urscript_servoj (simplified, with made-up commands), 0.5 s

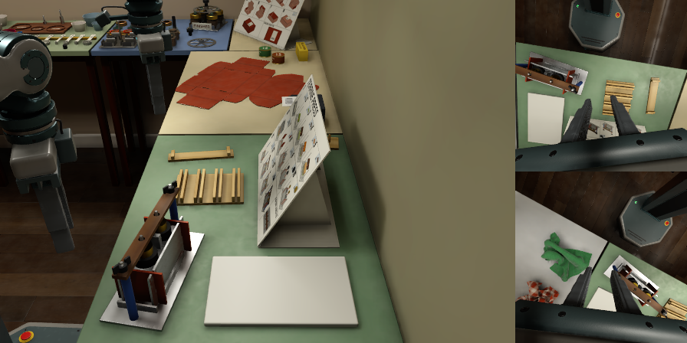R joints 92 61 -95 130 -91 87 46, 464 -298 308, 0 1 -100, -38 93 0, 40. L joints 99 37 -103 122 91 -79 -77, 502 148 308, 1 0 -100, -33 94 0, 40. Torso joints 924. Base. Camera 780 -819 758, -5 84 -54, 100 5 -1
right: servoj([1.6126, 1.0685, -1.6586, 2.2621, -1.5913, 1.5113, 0.8069])
right: rq_move(175)
left: servoj([1.7279, 0.6513, -1.8048, 2.1278, 1.5957, -1.3870, -1.3403])
left: rq_move(175)
set_torso([0.924])
set_base([0.000, 0.000, 0.0000])

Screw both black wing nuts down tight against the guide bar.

right: servoj([1.6241, 1.0698, -1.6708, 2.2625, -1.5874, 1.5104, 0.8057])
left: servoj([1.7414, 0.6517, -1.8193, 2.1286, 1.6038, -1.3798, -1.3431])
set_torso([0.925])
set_base([0.000, 0.000, 0.0004])
